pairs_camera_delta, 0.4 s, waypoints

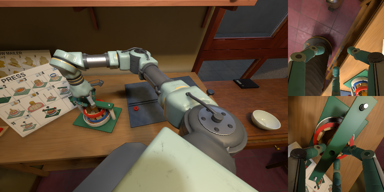R -284 39 568, 1 68 74, -20 72 -66, 37, tips 0 -34 147, 19 13 144, -18 13 144. L -531 259 253, -1 69 72, -86 -37 35, 60, tips 0 38 147, 33 -19 147, -33 -19 146. Base. Head -49 46. Camera 582, 0 -69 -72

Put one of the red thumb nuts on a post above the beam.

R: position x=+5 y=-25 z=-24 rotation rx=-0.3 ry=-0.9 rz=-1.2 grip=+31 thumb thumb_x=+0 thumb_y=-9 thumb_z=-1 index index_x=+18 index_y=+8 index_z=+2 middle middle_x=-18 middle_y=+8 middle_z=+2 | L: position x=+0 y=+0 z=+0 grip=-1 thumb thumb_x=+0 thumb_y=+0 thumb_z=+0 index index_x=+0 index_y=+0 index_z=+0 middle middle_x=+0 middle_y=+0 middle_z=+0 | base forward=+0 left=+0 turn_left=+0.0
